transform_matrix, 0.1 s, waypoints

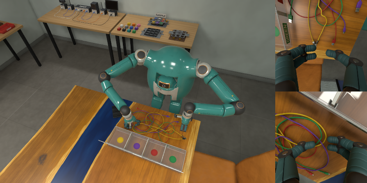R 418 -166 772, -9 17 -98, 50 -84 -20, 28, tips 0 -23 130, 12 22 131, -12 22 131. L 346 207 875, 1 0 -100, -100 -6 -1, 22, tips 0 20 130, 12 -19 131, -12 -19 130. Base. Camera 1056 182 2017, -60 -28 -75, -37 93 -4
right matrix: 0.859 0.503 -0.094 0.418 0.512 -0.842 0.174 -0.166 0.008 -0.197 -0.980 0.772; gripper: 0.028; thumb: 0.000 -0.023 0.130; index: 0.012 0.022 0.131; middle: -0.012 0.022 0.131
left matrix: 0.061 -0.998 0.009 0.346 -0.998 -0.061 -0.002 0.207 0.003 -0.008 -1.000 0.875; gripper: 0.022; thumb: 0.000 0.020 0.130; index: 0.012 -0.019 0.131; middle: -0.012 -0.019 0.130
base: 0.000 0.000 0.000

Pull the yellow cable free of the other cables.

right matrix: 0.865 0.492 -0.097 0.415 0.501 -0.848 0.173 -0.155 0.003 -0.198 -0.980 0.774; gripper: 0.029; index: 0.012 0.023 0.131
left matrix: 0.056 -0.998 0.008 0.346 -0.998 -0.056 -0.002 0.208 0.003 -0.008 -1.000 0.874; thumb: 0.000 0.021 0.130; index: 0.012 -0.019 0.130; middle: -0.012 -0.018 0.130
